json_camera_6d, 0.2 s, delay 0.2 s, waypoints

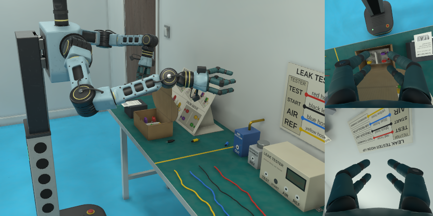R 242 -95 1291, 100 5 5, -1 -58 81, 37, tips 19 -26 131, 19 26 130, -19 26 130, -19 -27 131. L -112 -144 1930, -21 97 15, -20 -20 96, 37, tips 19 26 131, 19 -27 131, -19 -27 131, -19 27 131. Base. Camera 831, 1 -93 -36
{"right": {"position": [0.242, -0.095, 1.291], "rotation": [-0.065, 0.813, 0.579, -0.011, -0.581, 0.814], "gripper": 0.037, "thumb": [0.019, -0.026, 0.131], "index": [0.019, 0.026, 0.130], "middle": [-0.019, 0.026, 0.130], "ring": [-0.019, -0.027, 0.131]}, "left": {"position": [-0.112, -0.144, 1.930], "rotation": [-0.956, -0.175, -0.237, -0.202, -0.195, 0.960], "gripper": 0.037, "thumb": [0.019, 0.026, 0.131], "index": [0.019, -0.027, 0.131], "middle": [-0.019, -0.027, 0.131], "ring": [-0.019, 0.027, 0.131]}, "base": [0.000, 0.000, 0.000]}

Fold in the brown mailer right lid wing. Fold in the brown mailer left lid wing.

{"right": {"position": [0.271, -0.102, 1.336], "rotation": [0.110, 0.836, 0.537, -0.155, -0.520, 0.840], "gripper": 0.037, "thumb": [0.019, -0.027, 0.132], "index": [0.019, 0.027, 0.131], "middle": [-0.019, 0.027, 0.131], "ring": [-0.019, -0.028, 0.131]}, "left": {"position": [-0.109, -0.160, 1.953], "rotation": [-0.978, -0.201, -0.055, -0.032, -0.116, 0.993], "gripper": 0.038, "thumb": [0.019, 0.026, 0.131], "index": [0.019, -0.027, 0.131], "middle": [-0.019, -0.028, 0.131], "ring": [-0.019, 0.027, 0.131]}, "base": [0.000, -0.001, 0.000]}
